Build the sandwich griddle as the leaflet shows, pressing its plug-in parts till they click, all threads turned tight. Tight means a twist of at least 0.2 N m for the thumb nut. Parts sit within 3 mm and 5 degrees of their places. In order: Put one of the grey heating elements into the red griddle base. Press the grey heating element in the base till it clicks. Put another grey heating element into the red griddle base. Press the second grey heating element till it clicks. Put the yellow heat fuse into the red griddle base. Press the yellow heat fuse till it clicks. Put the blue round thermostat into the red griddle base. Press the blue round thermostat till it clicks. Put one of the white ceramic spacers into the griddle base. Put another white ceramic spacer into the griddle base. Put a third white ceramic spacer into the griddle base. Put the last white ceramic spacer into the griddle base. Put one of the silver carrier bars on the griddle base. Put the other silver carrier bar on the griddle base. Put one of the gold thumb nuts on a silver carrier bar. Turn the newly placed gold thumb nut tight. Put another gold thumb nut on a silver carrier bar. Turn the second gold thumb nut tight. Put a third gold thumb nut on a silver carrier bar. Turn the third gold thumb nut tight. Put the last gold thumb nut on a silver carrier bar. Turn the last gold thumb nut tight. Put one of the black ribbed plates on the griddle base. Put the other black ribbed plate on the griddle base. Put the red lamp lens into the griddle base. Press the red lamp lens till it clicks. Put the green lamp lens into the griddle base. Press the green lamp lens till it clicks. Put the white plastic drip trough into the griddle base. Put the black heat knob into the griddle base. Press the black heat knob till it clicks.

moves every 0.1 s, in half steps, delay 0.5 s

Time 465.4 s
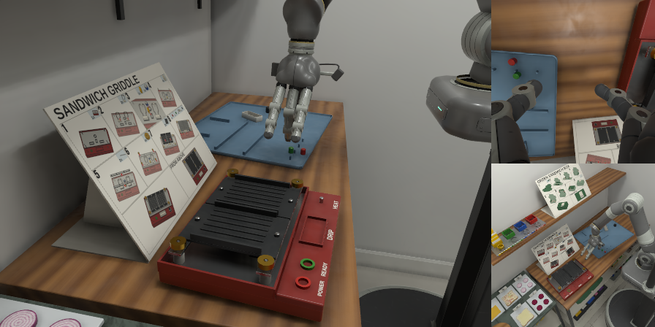C525 R536578482498600492468492406072t500444676i530624657m500539678r470624657e599433475

R513544530t500512500
R507528514t500512500
R503512505t500513500
Rt500503499i500499501m500495498r500499500
Rt500507497i500497503m500485495r500495504
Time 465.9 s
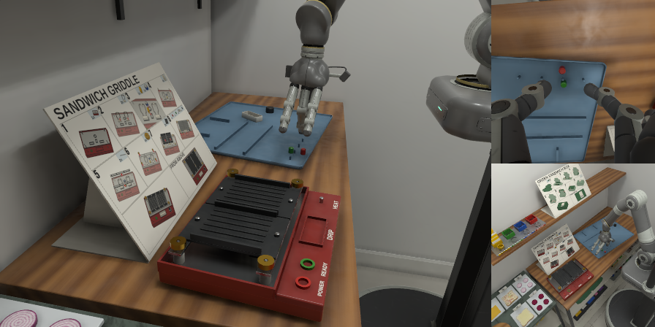C525 R544587502497600493467492406045t500458676i530624657m500527678r470624657e596436486

Rt500502500i500501500m500498500r500501499
R500502500t500508498i500497503m500493498r500498502
R501514498t500500501i500501499m500508502r500503498
R499526498501502498500t500501501m500507502
R499536498
